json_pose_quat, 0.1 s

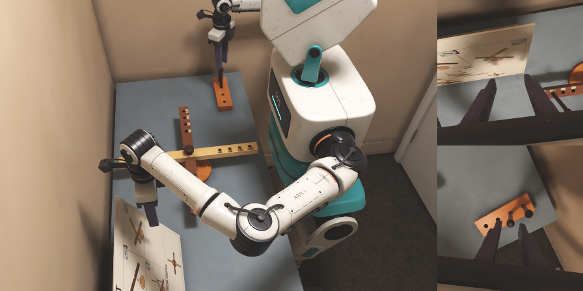R 221 -510 162, 0 0 -100, -62 -79 0, 34. L 521 200 240, 0 0 -100, -2 -100 0, 56. Base. Camera 439 789 1143, -10 -66 -75, -99 16 0
{"right": {"position": [0.221, -0.510, 0.162], "rotation": [0.000, -0.945, 0.327, 0.000], "gripper": 0.034}, "left": {"position": [0.521, 0.200, 0.240], "rotation": [0.001, 1.000, -0.009, -0.001], "gripper": 0.056}, "base": [0.000, 0.000, 0.000]}

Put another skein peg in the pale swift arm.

{"right": {"position": [0.221, -0.510, 0.145]}}
